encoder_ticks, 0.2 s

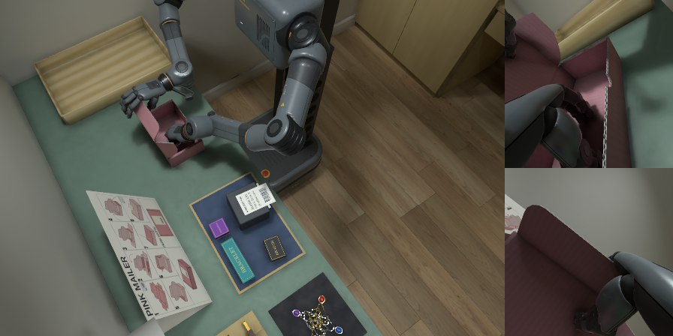R joints 38 47 -74 111 -38 -71 102, 590 -60 963, 73 1 -68, 68 0 73, 39, tips 17 20 123, 26 75 125, 6 75 124, -15 75 121. L joints 67 56 -103 112 35 -22 43, 487 34 799, 1 0 -100, -50 87 -1, 56, tips 17 -10 123, 27 -82 125, 6 -83 125, -13 -40 67. Torso joints 666. Base. Camera 685 800 2063, -25 -37 -90, -82 57 -1
2484,2588,1210,3314,1616,1239,3212,39,17,20,123,26,75,125,6,75,124,-15,75,121,2810,2685,871,3320,2441,1793,2538,56,17,-10,123,27,-82,125,6,-83,125,-13,-40,67,666,0,0,2048

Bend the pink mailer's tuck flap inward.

2483,2586,1210,3303,1617,1243,3217,41,17,18,124,26,76,125,6,76,124,-15,76,121,2811,2682,869,3316,2446,1794,2537,53,17,-12,123,27,-82,125,6,-82,125,-13,-40,67,666,0,0,2048
